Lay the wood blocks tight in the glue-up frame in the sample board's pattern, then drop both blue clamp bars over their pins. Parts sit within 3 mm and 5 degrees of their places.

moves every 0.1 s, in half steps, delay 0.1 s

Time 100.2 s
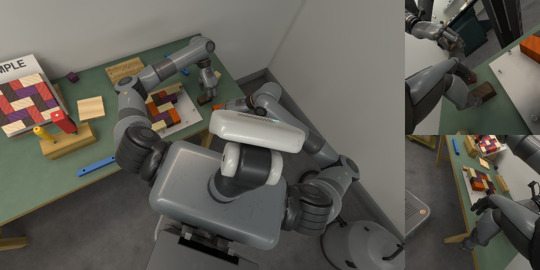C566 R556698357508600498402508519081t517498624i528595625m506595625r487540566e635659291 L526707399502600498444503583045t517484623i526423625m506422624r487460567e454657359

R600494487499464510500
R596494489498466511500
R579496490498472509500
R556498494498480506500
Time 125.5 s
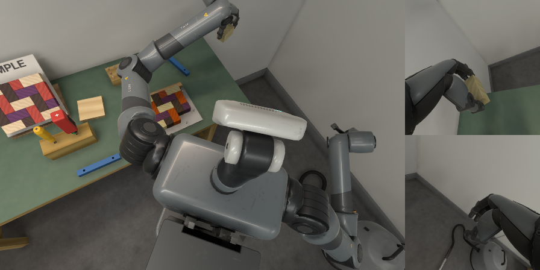C566 R671695336503600502583496556033t517522623i526572624m506571625r487540567e630673238 L541648440504600505438506422067t517495624i527411625m506411624r486457556e460644374

B541500499
B526500499
B510500500
B500500505
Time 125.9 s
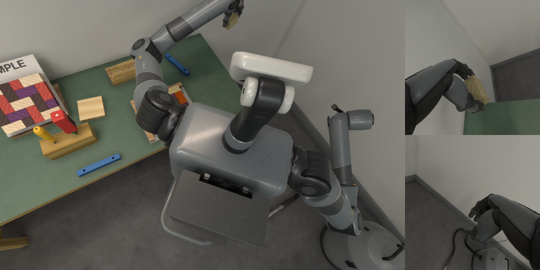C566 R678696356502600501583498556033t517522623i526572624m506571625r487540567e636673255 L548650460503600503438504422067t517495624i527411625m506411624r486457556e465644391

B497500512
B497500521
R499502507 B497500530
L498504506 B497500538
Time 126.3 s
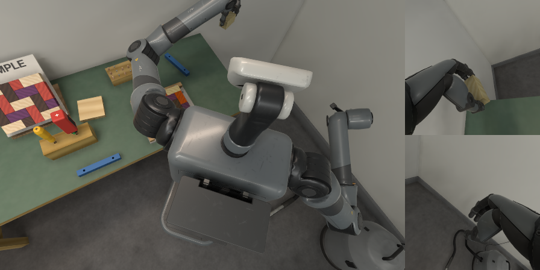C566 R675695358503600502581497558033t517522623i526572624m506571625r487540567e637673258 L542649457503600504440505420067t517495624i527411625m506411624r486457556e462644388

R497498500 B496500544
L496496496 B494500550
R499498499 B493500556
B493500562
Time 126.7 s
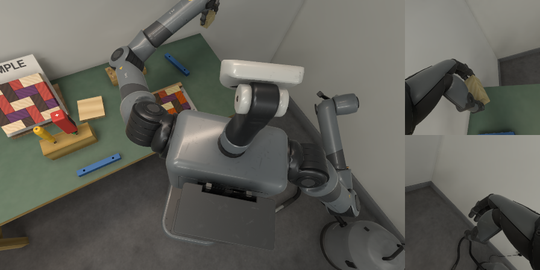C566 R663696376502600502573497568033t517522623i526572624m506571625r487540567e639673270 L518649457502600504451505413067t517495624i527411625m506411624r486457556e448644377

R499500501 L497500500 B493499567
B492499571
L499498499500498500500 B492499575
B492499577
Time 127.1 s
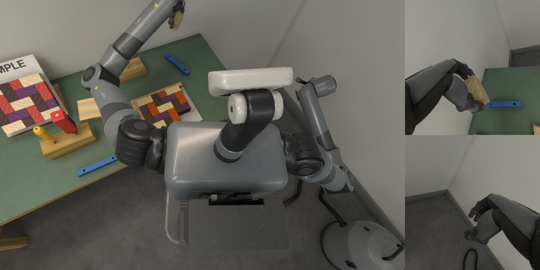C566 R641696398502600502558497582033t517522623i526572624m506571625r487540567e639673290 L483649448501600505470505405067t517495624i527411625m506411624r486457556e430644356

R499498499 B491499580
B491499581
B491499582
B491499581
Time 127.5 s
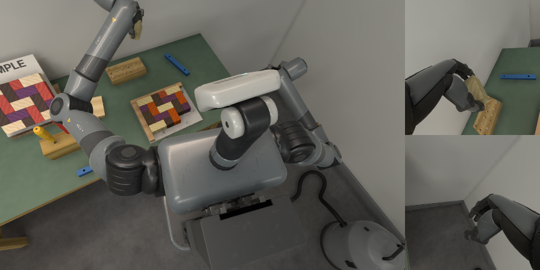C566 R609696418501600502536497593033t517522623i526572624m506571625r487540567e633673313 L444649429500600505494505400067t517495624i527411625m506411624r486457556e415644326

B491499580
B491499579
B491499576
B492499572
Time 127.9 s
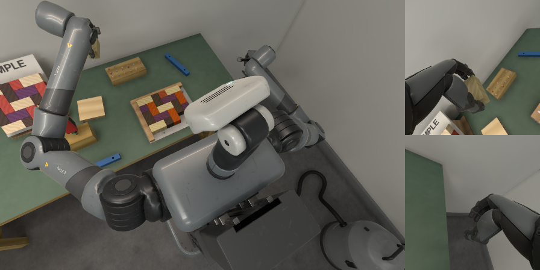C566 R572695431501600503512497599033t517522623i526572624m506571625r487540567e622673335 L410649400499600505519505402067t517495624i527411625m506411624r486457556e407644293

B493499568
B493499564
R501500501 B494499558
R503500500 B494499551
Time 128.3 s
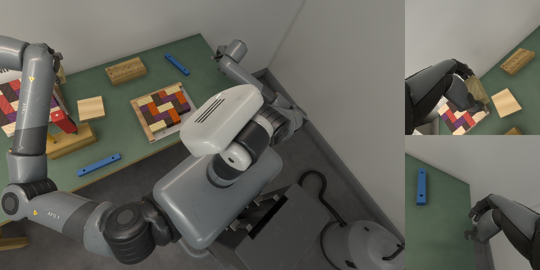C566 R540695433500600503491497600033t517522623i526572624m506571625r487540567e608673350 L387649369498600505540505408067t517495624i527411625m506411624r486457556e407644264

L501500501 B495499544
B496499538
B497500531
R501500501 B498500524
